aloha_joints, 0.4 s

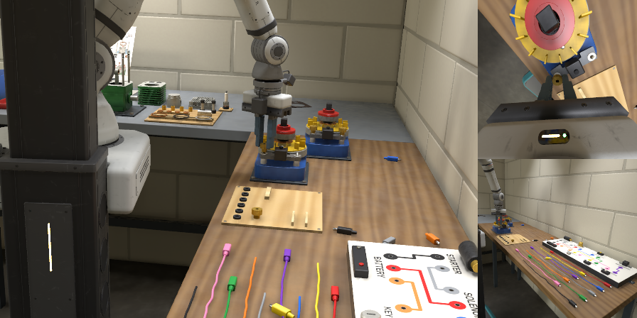R joints 63 30 122 0 28 -28, 262 -388 87, 0 0 -100, -56 -83 0, 20. Torso joints 548. Base. Camera -1195 -299 473, 96 -2 -28, -1 -100 4
[1.092, 0.522, 2.136, 0.004, 0.484, -0.497, 0.18, 0.548, 0.000, 0.000, 0.000]

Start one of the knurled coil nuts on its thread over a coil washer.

[1.092, 0.526, 2.137, 0.003, 0.477, 0.382, 0.00, 0.548, 0.000, 0.000, 0.000]
